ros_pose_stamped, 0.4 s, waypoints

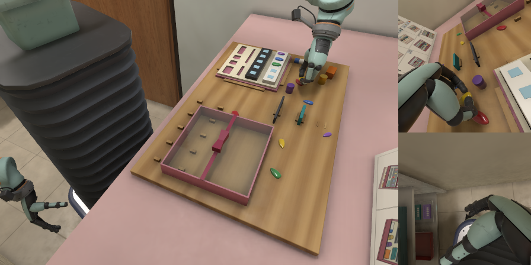R 136 -235 552, 67 57 -47, -5 -60 -80, 81, tips 13 -10 103, 18 89 104, 3 90 105. L 478 415 842, -17 -9 -98, -56 83 2, 4, tips 15 -26 90, 15 -48 91, 6 -38 53. Base. Camera 661 -176 1255, -47 48 -74, 74 68 -2
right_pose: {position: {x: 0.1356, y: -0.2355, z: 0.5515}, orientation: {x: -0.838, y: 0.183, z: -0.312, w: 0.409}}
right_gripper: {position: 0.0806}
right_thumb: {thumb_x: 0.0127, thumb_y: -0.0105, thumb_z: 0.1033}
right_index: {index_x: 0.0178, index_y: 0.0891, index_z: 0.1042}
right_middle: {middle_x: 0.0034, middle_y: 0.0897, middle_z: 0.1053}
left_pose: {position: {x: 0.4785, y: 0.4146, z: 0.8421}, orientation: {x: 0.293, y: -0.951, z: 0.019, w: 0.094}}
left_gripper: {position: 0.0040}
left_thumb: {thumb_x: 0.0149, thumb_y: -0.0260, thumb_z: 0.0904}
left_index: {index_x: 0.0154, index_y: -0.0477, index_z: 0.0913}
left_middle: {middle_x: 0.0057, middle_y: -0.0375, middle_z: 0.0531}
base: {forward: 0.0000, left: 0.0000, turn_left: 0.000}

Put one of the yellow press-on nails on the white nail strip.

right_pose: {position: {x: 0.1357, y: -0.2355, z: 0.5515}, orientation: {x: -0.838, y: 0.183, z: -0.311, w: 0.410}}
right_thumb: {thumb_x: 0.0126, thumb_y: -0.0103, thumb_z: 0.1033}
right_index: {index_x: 0.0178, index_y: 0.0890, index_z: 0.1043}
right_middle: {middle_x: 0.0034, middle_y: 0.0896, middle_z: 0.1053}
left_pose: {position: {x: 0.4650, y: 0.4134, z: 0.8421}, orientation: {x: 0.265, y: -0.960, z: 0.013, w: 0.095}}
left_gripper: {position: 0.0000}
left_thumb: {thumb_x: 0.0149, thumb_y: -0.0310, thumb_z: 0.0882}
left_index: {index_x: 0.0163, index_y: -0.0429, index_z: 0.0886}
left_middle: {middle_x: 0.0057, middle_y: -0.0376, middle_z: 0.0533}
